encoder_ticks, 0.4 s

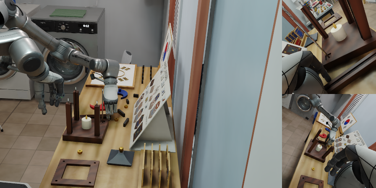R joints 35 96 -29 124 121 -59 -40, 482 -352 302, 1 0 -100, 27 96 0, 45, tips 14 20 134, 26 81 135, 7 81 135, -11 43 71. L joints 32 38 -41 100 69 -64 -32, 593 144 16, 0 0 -100, -24 97 0, 18, tips 15 -27 134, 16 -74 135, 7 -47 80, -11 -43 71. Torso joints 761. Base. Camera 848 -1397 842, -6 91 -41, 100 9 4
2447,3137,1721,3464,3430,1377,1598,45,14,20,134,26,81,135,7,81,135,-11,43,71,2409,2485,1582,3182,2831,1315,1679,18,15,-27,134,16,-74,135,7,-47,80,-11,-43,71,761,0,0,2048

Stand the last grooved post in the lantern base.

2447,3137,1721,3464,3430,1376,1598,46,13,20,134,26,81,135,7,81,135,-11,43,71,2408,2486,1583,3184,2831,1315,1680,12,16,-31,134,16,-70,135,7,-47,80,-11,-43,70,760,0,0,2048
